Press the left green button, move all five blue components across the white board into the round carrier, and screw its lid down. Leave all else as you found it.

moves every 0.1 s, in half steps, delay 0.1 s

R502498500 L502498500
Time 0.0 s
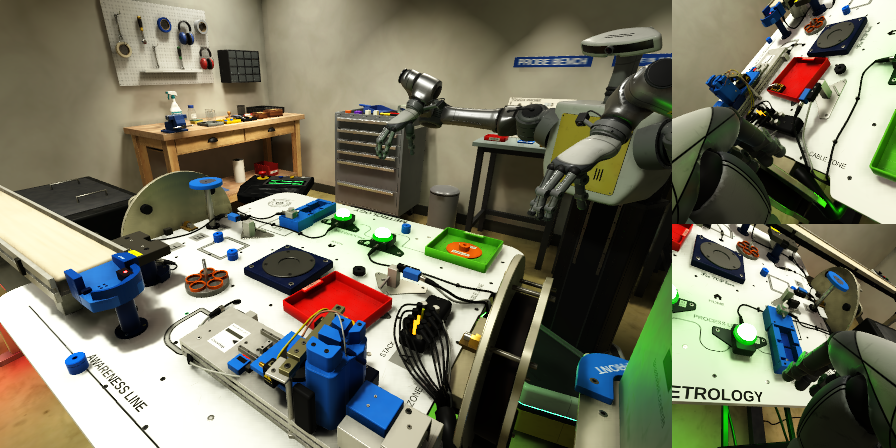C523 R553560549500600500407500463104t509490633i525612635m507613635r489613631e603538637 L614560419500600500593500537104t509510633i525388635m506387635r489387631e698540374

Ri499500500m500498500
Ri497500500m499479498r500489501
Ri494500500m498453484r499455493
Ri493500499m500441458r499436468
Rm501457454r500445443
Rm502481466r501474448
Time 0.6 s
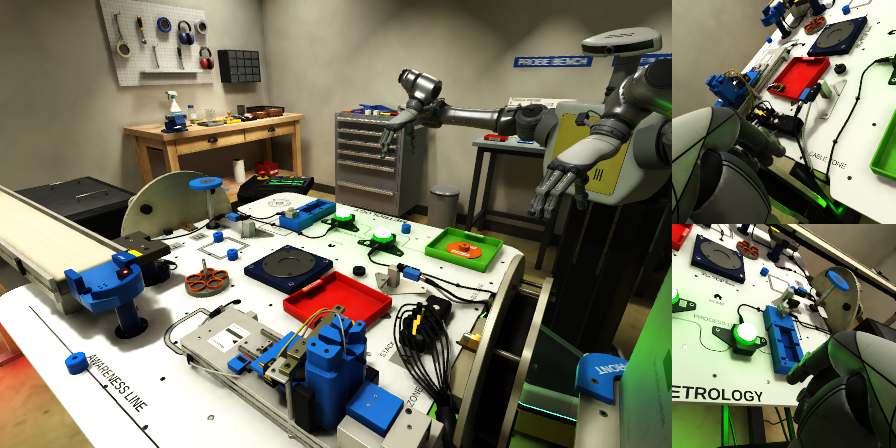C523 R553560549500600500407500463075t509490633i517612634m506551598r488548601e603538637 L614560419500600500593500537104t509510633i525388635m506387635r489387631e698540374

Rr501494475
Rm500499493r501499493
Rm500500495r501501497
hold
Rr500501498
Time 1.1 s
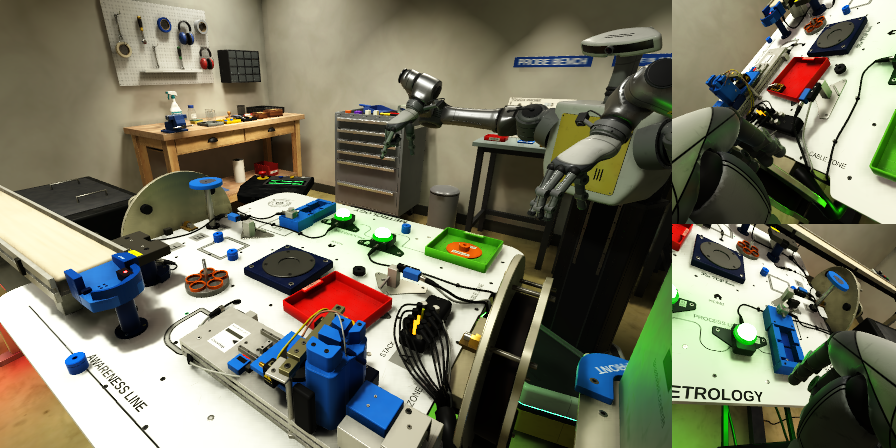C523 R553560549500600500407500463073t509490633i517612634m506547581r490544571e603538637 L614560419500600500593500537104t509510633i525388635m506387635r489387631e698540374

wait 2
Li498500500m499513500r500505501
Li495500500m498542489r499529498
Li493500500m499560463r499563474
Li494500500m501549448r501562447
Li496500500m502524458r505536447
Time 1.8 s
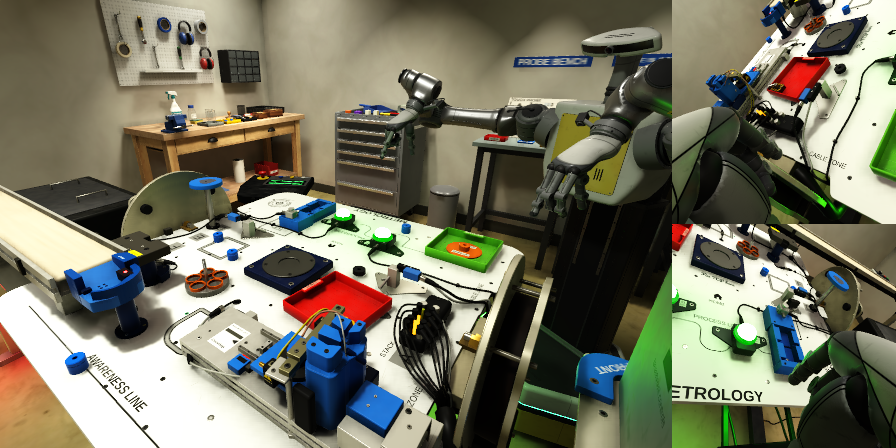C523 R553560549500600500407500463073t509490633i517612634m507547581r489543571e603538637 L614560419500600500593500537076t509510633i518388635m505447602r487448607e698540374

Lm501506479r503509469
Lr499501488
Lm500500498r500500494
hold
hold
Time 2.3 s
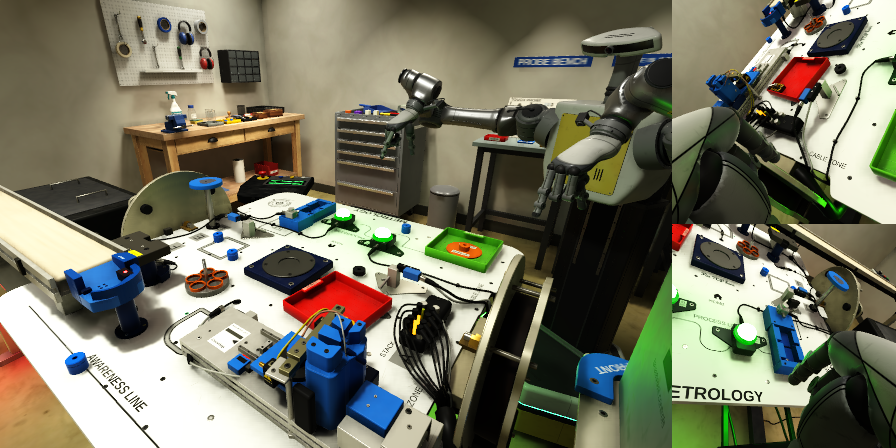C523 R553560549500600500407500463073t509490633i517612634m507547581r489543571e603538637 L614560419500600500593500537073t509510633i516390635m507453580r490456571e698540374

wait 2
R502488500e498492498 L502488500e498492500
R502472500e498476498 L502472500e498476500
R504454500e498460498 L504456500e498458502
R504444500e496452496 L504446500e496452502
R502438500e496450496 L502438500e494448501
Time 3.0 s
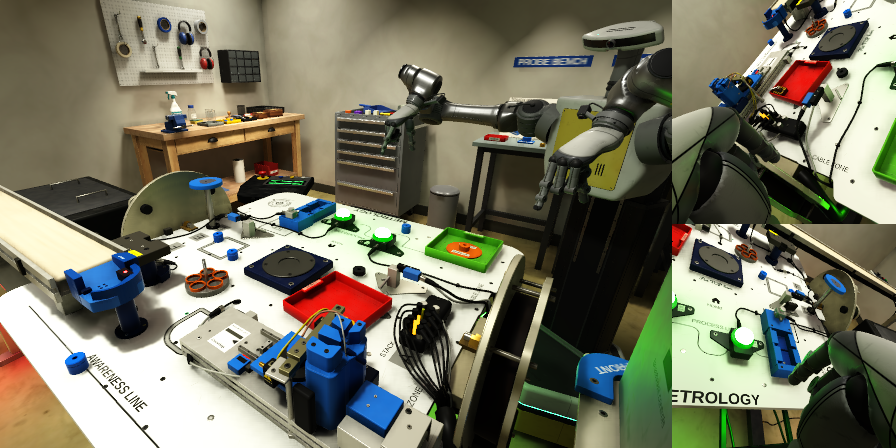C523 R553554549500600500407500463073t509490633i517612634m507547581r489543571e602530637 L614554419500600500593500537073t509510633i516390635m507453580r490456571e698533374

R502444500e496452496 L502444500e496450502
R502450500e496454496 L502450500e496454502
R502456500e498460498 L502456502e496460502
R502468500e500466500 L502468502e500466500
L502484500
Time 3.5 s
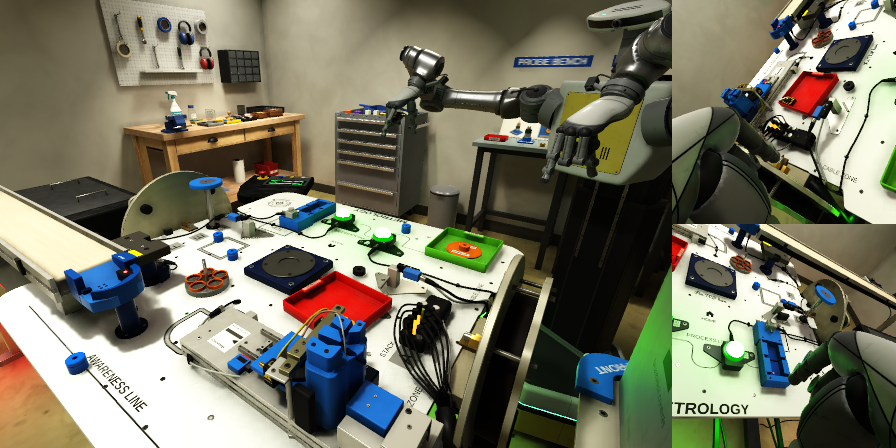C523 R553541549500600500407500463073t509490633i517612634m507547581r489543571e602518637 L614541419500600500593500537073t509510633i516390635m507453580r490456571e698521374

hold
hold
hold
hold
R504496502
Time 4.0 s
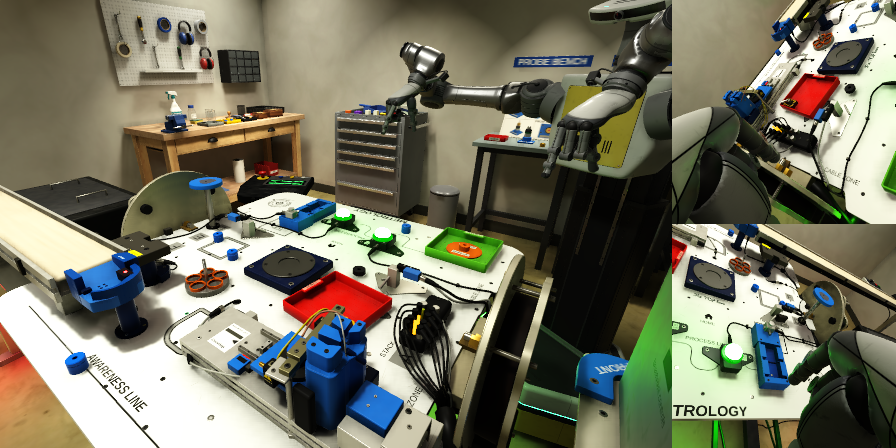C523 R552540549500600500407500463073t509490633i517612634m507547581r489543571e603517637 L614540419500600500593500537073t509510633i516390635m507453580r490456571e698520374

hold
hold
hold
R504498498
R509502493494502495500
R516506486489504491500
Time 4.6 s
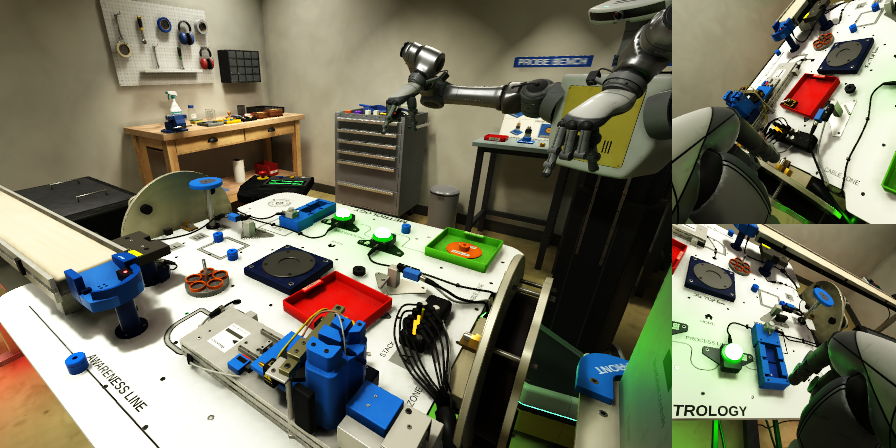C523 R554541548502600498407501464073t509490633i517612634m507547581r489543571e603517637 L614540419500600500593500537073t509510633i516390635m507453580r490456571e698520374

R523510478483506486500e496506498
R530512469478510479500e496504500
R539514460471512473500e498510498
R545514455466516464500e498514498
R552514449461522455500e500518500
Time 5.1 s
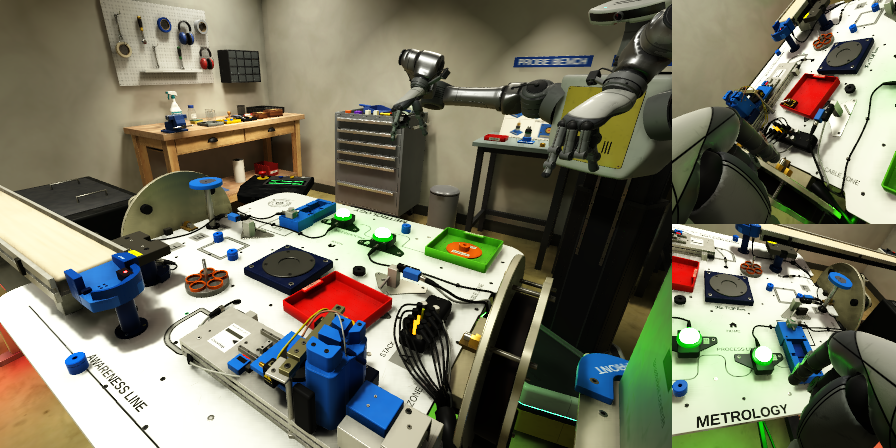C523 R562544539521595477405513471073t509490633i517612634m507547581r489543571e603519637 L614540419500600500593500537073t509510633i516390635m507453580r490456571e698520374

R557508444458528447500e498522498
R559502442456532439500e500522500
R559494442456538429500e498524496
R555482442455544417500e500524498
R546478445456548407500e502528500
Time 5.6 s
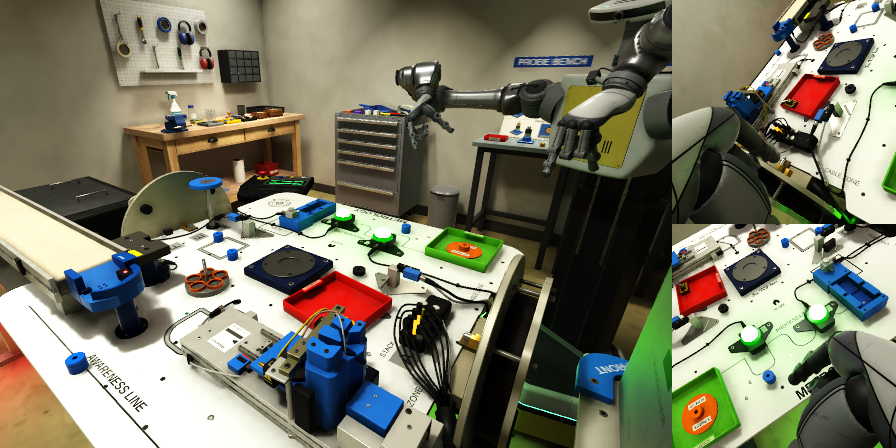C523 R579541521553549431424564487073t509490633i517612634m507547581r489543571e603524637 L614540419500600500593500537073t509510633i516390635m507453580r490456571e698520374

R532470449459554397500e504528502
R517468458464558385500e504532500
R498468464469560376500e506534503
R479476472475562366500e504534498
R460490481480562357500e506536501
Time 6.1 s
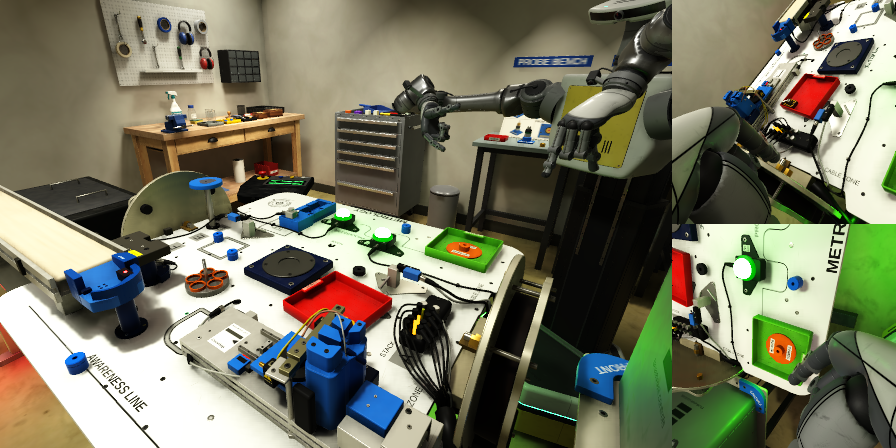C523 R579532510526485404502599486073t509490633i517612634m507547581r489543571e604530638 L614540419500600500593500537073t509510633i516390635m507453580r490456571e698520374

R443506490483562349500e508538501
R428510498483562345500e510536503
R411472504471566358500e509524505
R404410514460568391500e507508507
R408370528456566423500e505498507
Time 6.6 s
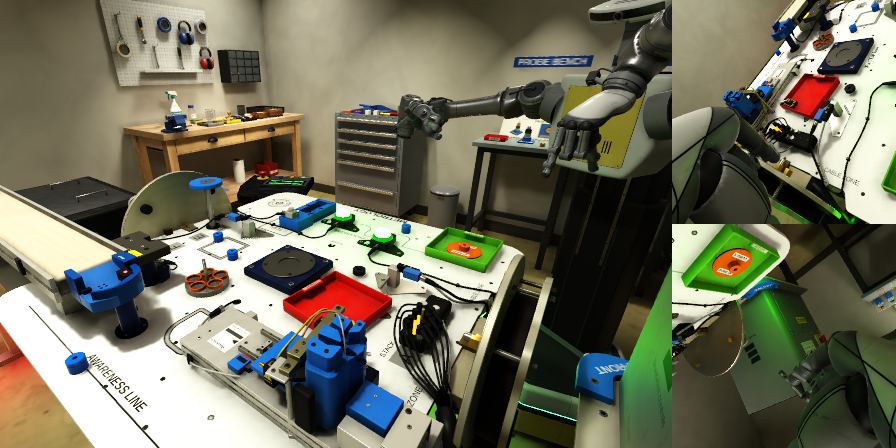C523 R552522511439483422574524437073t509490633i517612634m507547581r489543571e606535639 L614540419500600500593500537073t509510633i516390635m507453580r490456571e698520374

R419370545457564437500e505494507 L504498500
R431390557460560439500
R447416565465556438500
R460440566469550436500e504498504
R477460566473546437500e502498502
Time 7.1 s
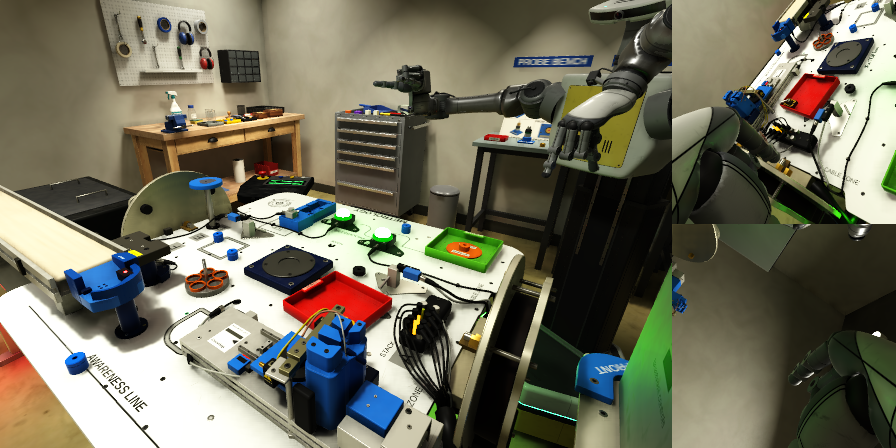C523 R536501525409507459538472412073t509490633i517612634m507547581r489543571e608530642 L614540419500600500593500537073t509510633i516390635m507453580r490456571e698520374

R493482564477542439500e504496504
R506496559482540442500e502492502
R514516556487538440500e500492500
R515554548489534432500e498496498
R510604537489532420500e496506496
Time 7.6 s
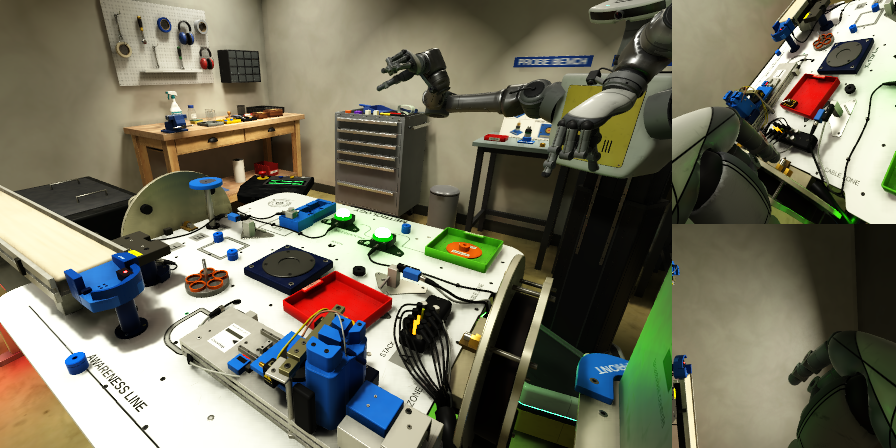C523 R537509542421559486479452415073t509490633i517612634m507547581r489543571e610529644 L614540419500600500593500537073t509510633i516390635m507453580r490456571e698520374

R509636527492532413500e491514489
R518642520495530415500
R530628517499526421500
R538610516500524432500
R541588515502520444500
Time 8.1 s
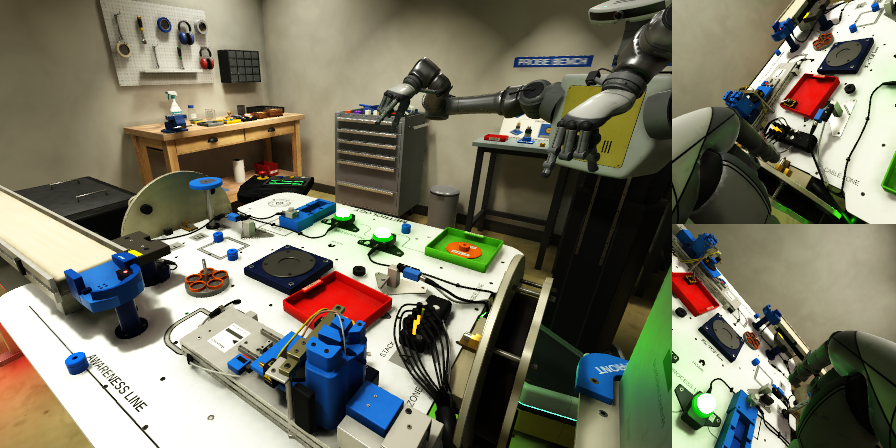C523 R544542547470595495437477426073t509490633i517612634m507547581r489543571e609531643 L614540419500600500593500537073t509510633i516390635m507453580r490456571e698520374

R539570512505516454500e493514491
R533552510504512462500e493512491
R525534507503510472500e493508491
R516518504504506484500e493504491
R508506503
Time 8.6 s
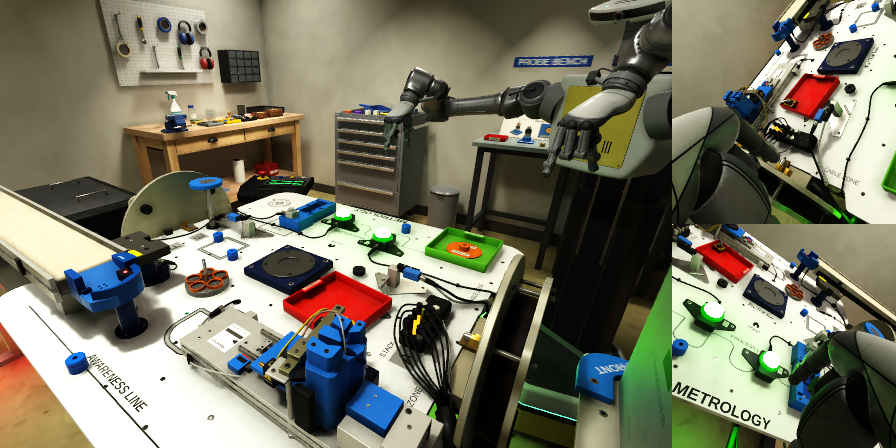C523 R552555549499600500426499433073t509490633i517612634m507547581r489543571e608533642 L614540419500600500593500537073t509510633i516390635m507453580r490456571e698520374

R504500500500500498500
hold
hold
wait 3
R504496500
hold
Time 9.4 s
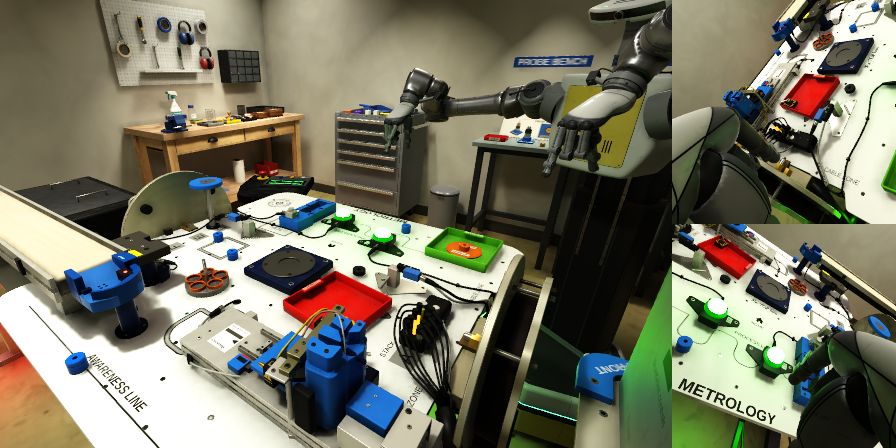C523 R552555549500600500426500433073t509490633i517612634m507547581r489543571e608533642 L614540419500600500593500537073t509510633i516390635m507453580r490456571e698520374

hold
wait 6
L503502506504500500500
L504504517512500499500e500504500
L507508529520500500500e506504499
L510510541528500499500e506508499
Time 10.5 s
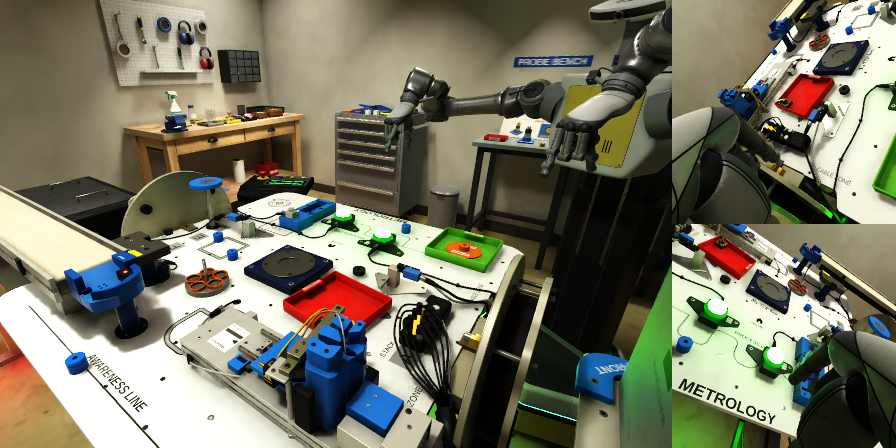C523 R552555549500600500426500433073t509490633i517612634m507547581r489543571e608533642 L614541423500600508593497537073t509510633i516390635m507453580r490456571e699520374

L512512552539498496500e508508499
L513510562547496495500e508512499
L516504572557492492500e512512497
L519494581568488489500e521514494
L521480583578482485500e525512495
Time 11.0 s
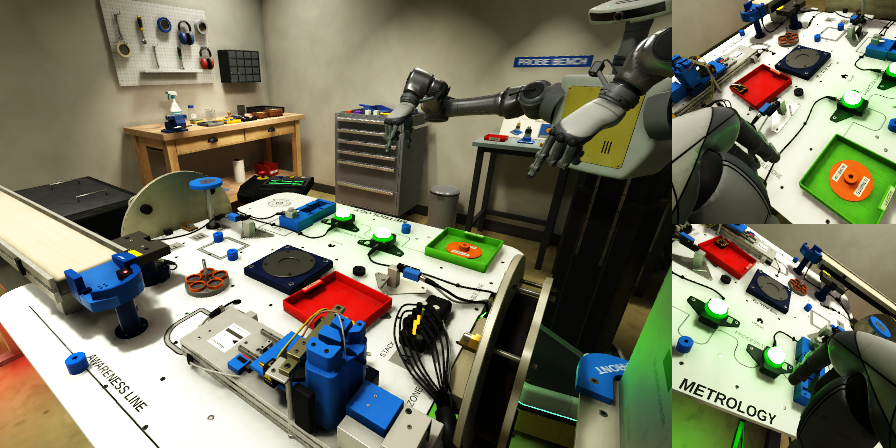C523 R552555549500600500426500433073t509490633i517612634m507547581r489543571e608533642 L618542444504583555589472536073t509510633i516390635m507453580r490456571e702522374

L519466579587476479500e525516497
L512450572596470472500e522518498
L500432556602464465500e527518497
L486420535609456458500e526518499
L471410509614450450500e530520497
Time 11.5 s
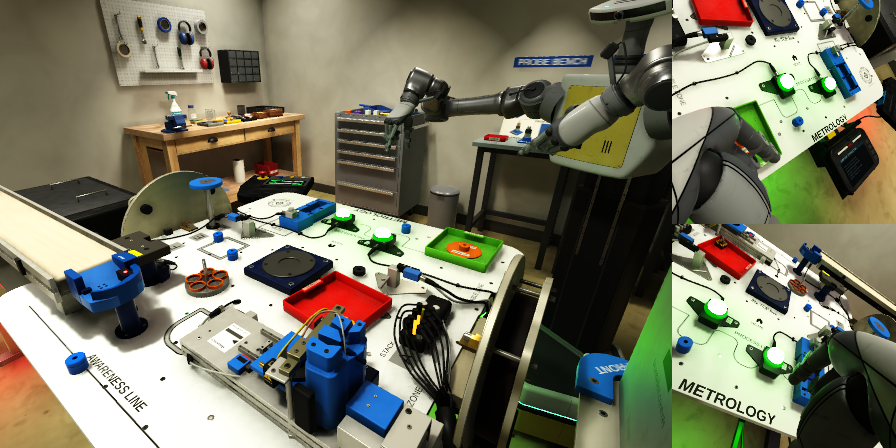C523 R552555549500600500426500433073t509490633i517612634m507547581r489543571e608533642 L617523460491511599564424514073t509510633i516390635m507453580r490456571e709525373

L458408483619446441500e526520499
L445410456624446433500e526522499
L437420435627448428500e520524500
L434436420629450424500e516528502
L439458419634456418500e510532503
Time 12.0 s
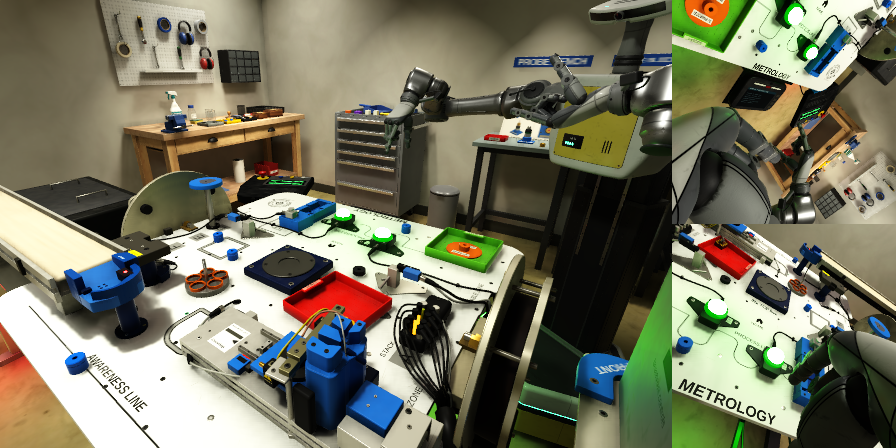C523 R552555549500600500426500433073t509490633i517612634m507547581r489543571e608533642 L599500444434445550518423439073t509510633i516390635m507453580r490456571e716529372

L444482421636464412500
L453512434637470409500
L462540447635474406500
L472570463632474402500
L483594476626472399500e487530507
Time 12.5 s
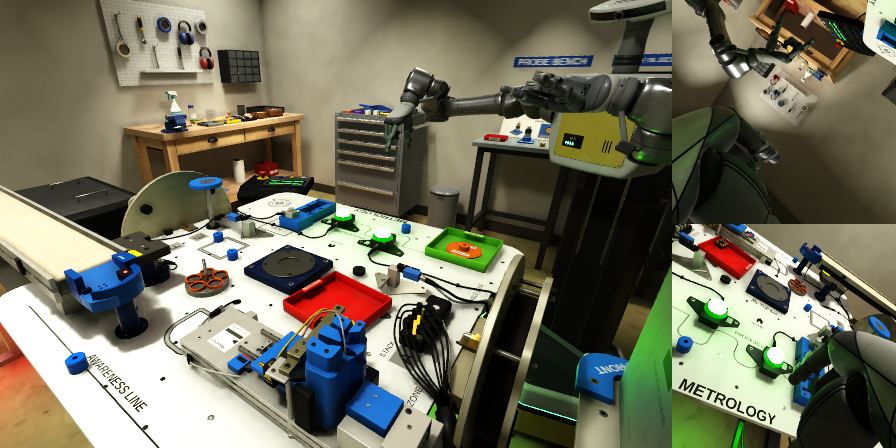C523 R552555549500600500426500433073t509490633i517612634m507547581r489543571e608533642 L587509428401494489510510401073t509510633i516390635m507453580r490456571e716535373

L498604486610468401500e485526506
L513602491591464407500e481518506
L525590491574460418500
L533580490559458426500
L538568486546456433500e480498502
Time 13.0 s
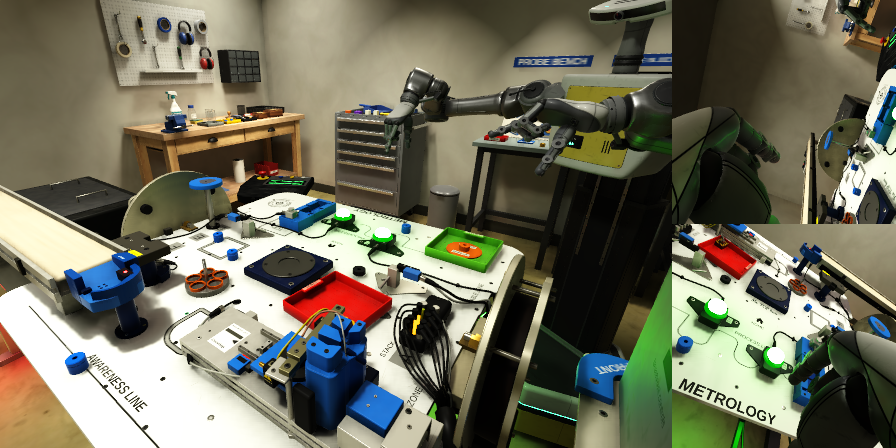C523 R552555549500600500426500433073t509490633i517612634m507547581r489543571e608533642 L593539424439579489570547447073t509510633i516390635m507453580r490456571e714538374

L542558487535458439500e480498502
L546548487528460447500e484496500
L548538487523462454500e484496502
L545532489519464458500e484494500
L543526491514468463500e486494500
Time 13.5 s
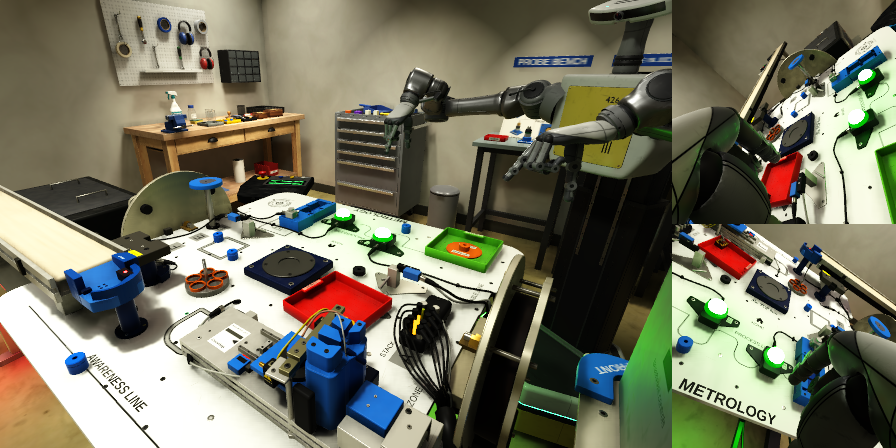C523 R552555549500600500426500433073t509490633i517612634m507547581r489543571e608533642 L604551421477597496596522481073t509510633i516390635m507453580r490456571e711538374

L539520492509472469500e486494500
L535516494505476474500e484496502
L527510495502482480500e488498501
L521506496502488486500e490498501
L514502498501492492500e492500501
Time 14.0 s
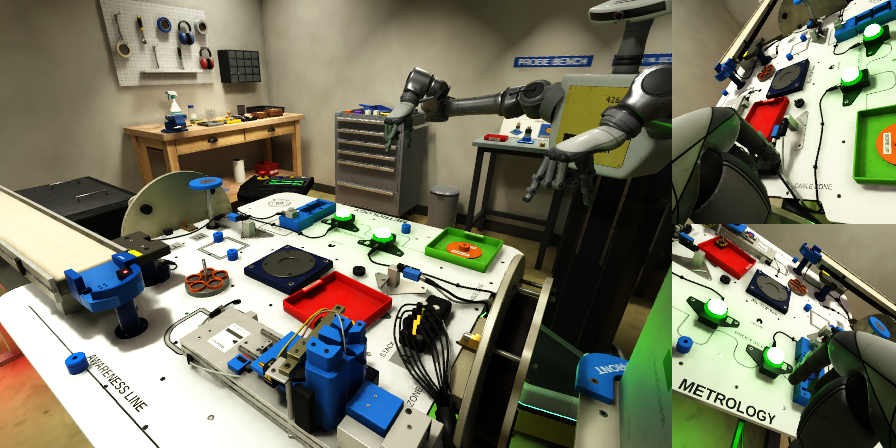C523 R552555549500600500426500433073t509490633i517612634m507547581r489543571e608533642 L613555419498600500600502502073t509510633i516390635m507453580r490456571e709537374

L508500499500496496500
hold
hold
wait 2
L504498502
L504496502
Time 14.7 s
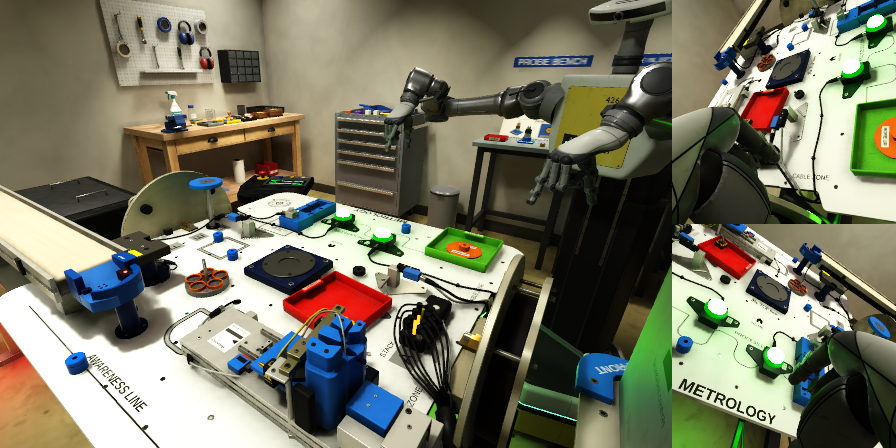C523 R552555549500600500426500433073t509490633i517612634m507547581r489543571e608533642 L614556419500600500600500503073t509510633i516390635m507453580r490456571e709537374

hold
hold
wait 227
R500492482t500504501i499493502 L485506512t501496501i500501501
R498486462t501507501i499489502 L463514526500502500500t501493501i500505501
R493482439t502510500i500487501 L441522538500504500500t502490501i500509501
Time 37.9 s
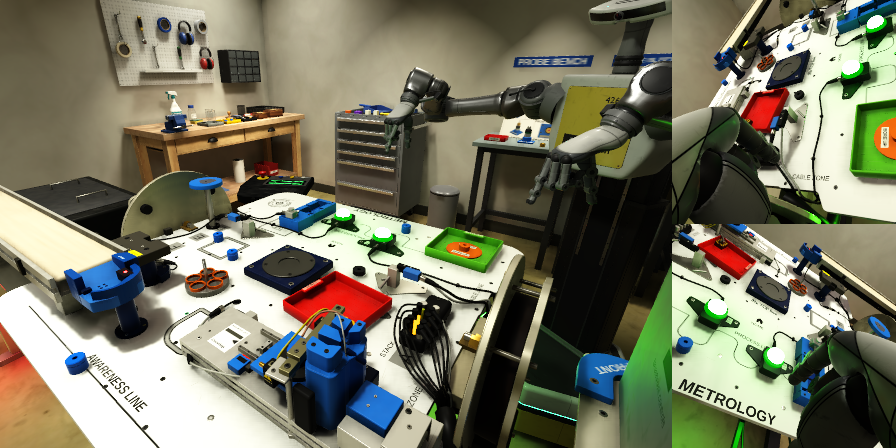C523 R552554545500600500425500433067t509493634i516606635m507547581r489543571e605534639 L610557422500600500600500503068t509506634i516392635m507453580r490456571e704539375

R490480428t502510500i500488500 L428526546500504500500t502490500i500510500
R493480437500500502500t502510500i500490500 L419530555500504500500t502490500i500510500
R497484455t502510500i500490500 L417532559500504502500t502491500i500510500
R500490478t502511500i500490500 L417530561500506502500t502490500i500510500
Rt502511500i500489500 L417530561t502490500i500510500
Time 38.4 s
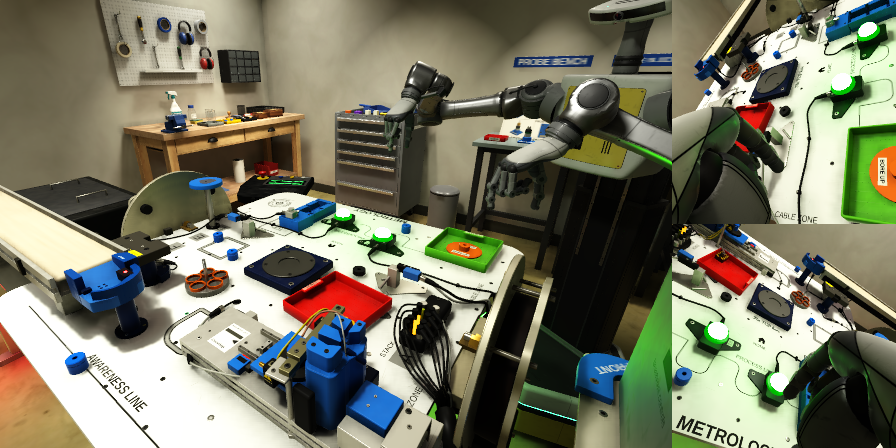C523 R550551532500600500425500433044t512508634i516590636m507547581r489543571e597535626 L591564434501600500600499499047t511493634i516406636m507453580r490456571e681546385

Rt502511500i500495500 L415532561500504502500t502490500i500510500
Rt501509500i500495500 L415532559500504504500t502490500i500510500
Rt500501500i501495499m500500499 L413532559500506504500t501492500i500505500
Rt500511498i502483497m500500497r500500498 L415532557t500503500
Rt500498500i500499500m500501500r500500501 L415532559502504502500t500494499i501512498m500500499r500500499
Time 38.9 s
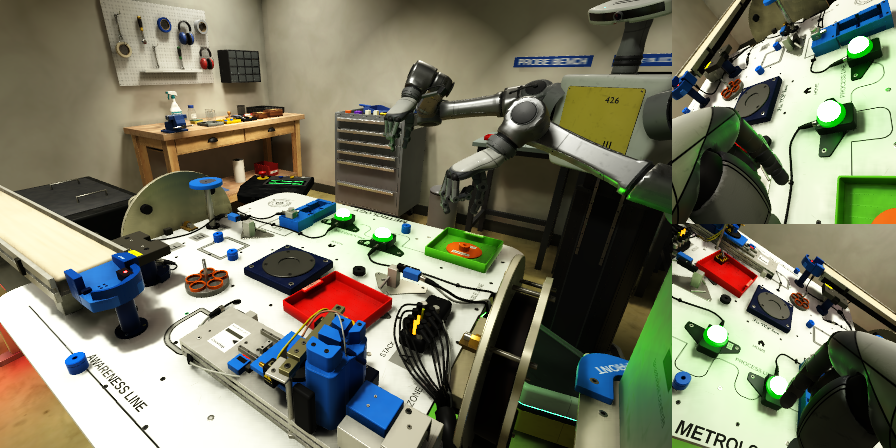C523 R550550532500600500425500433025t514520634i517577635m507547579r489543571e597535626 L567573450501600500600499495026t514479634i517419636m507453580r490456571e661550400

Rt500501501m500500501r500500501 L415530559502504504500t500502500i500502500m500499500r499500500
Rr500500501 L415532557500506504500t501497500m500500501
L415534555m500500501r500500501
Rt500501500 L424538550500504504500
L437544543t500499500
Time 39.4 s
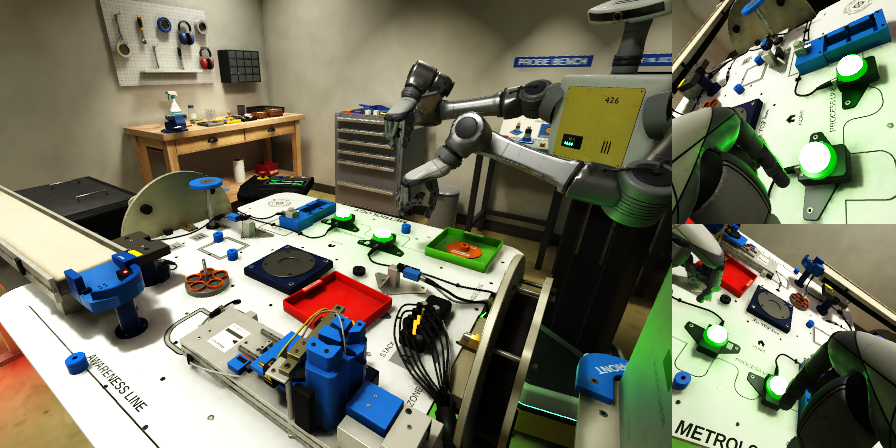C523 R550550532500600500425500433026t514521635i517580635m507547580r489543571e597535626 L544583465501600500600499490024t514478634i517422636m507453581r489456571e645551419

L461542526502502504500
L485536510
L498526500
L502520498500500502500
L502516500
